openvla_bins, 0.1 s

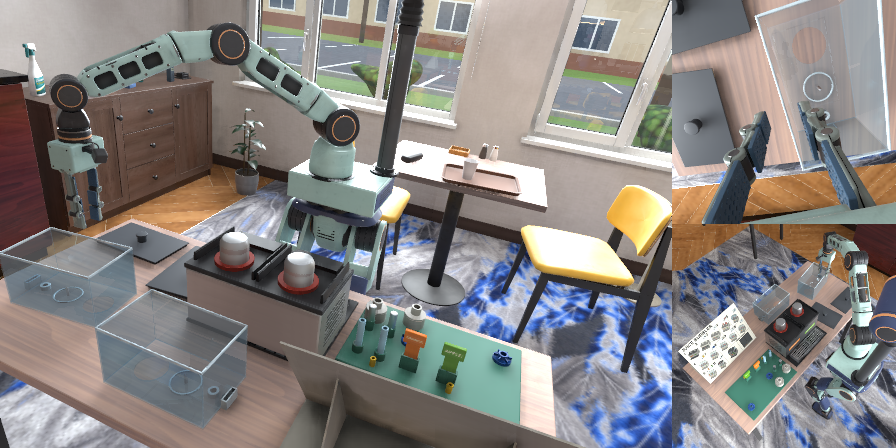R -582 -21 1025, -11 89 44, -27 40 -87, 37. Base. Camera 691, 11 -89 -44

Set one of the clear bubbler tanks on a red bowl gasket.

127 130 130 128 128 128 68 128 128 128
